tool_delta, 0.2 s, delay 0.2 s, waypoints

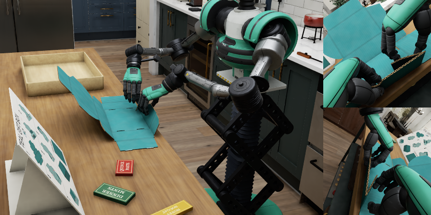R -92 652 1645, 0 99 -17, 4 -17 -99, 29, tips 15 24 125, 21 68 125, 4 70 125, -12 70 122, -27 72 109. L -45 663 1554, -20 97 13, 97 18 16, 0, tips 16 -40 124, 23 -53 125, 4 -52 125, -12 -50 121, -27 -50 109. Base. Camera 1552, 1 39 92, 100 -2 0

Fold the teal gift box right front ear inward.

R507503502500500500501t500499500i500502500m500500500r500499500l500500500 L499501504499500500500t504467482i497519491m500507497r501505498l500499500 B500500500
